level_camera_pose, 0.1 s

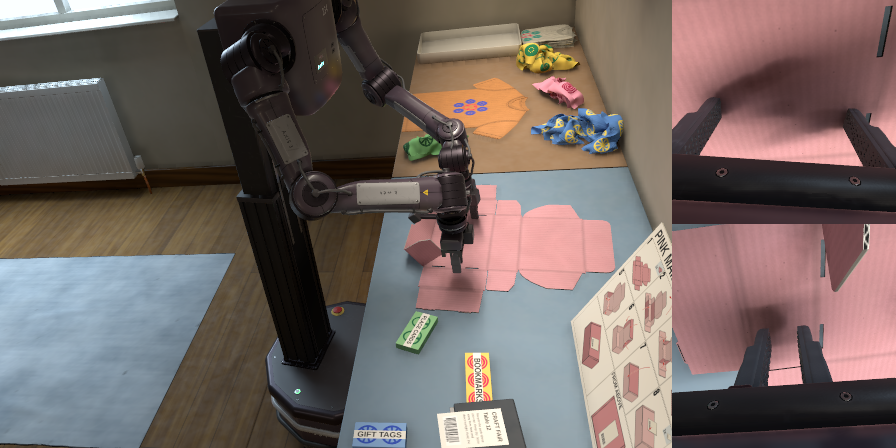R 141 968 1193, 5 100 8, 27 -9 96, 23. L 199 1006 1390, 12 99 -6, 46 0 89, 109. Base. Camera 1022, -9 56 82, 99 16 0
R535742548505600508527491596023 L550751597512599494546500589109 B500500500

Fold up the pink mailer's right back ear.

R545744542505600508529491595050 L549755598511599494546500589110
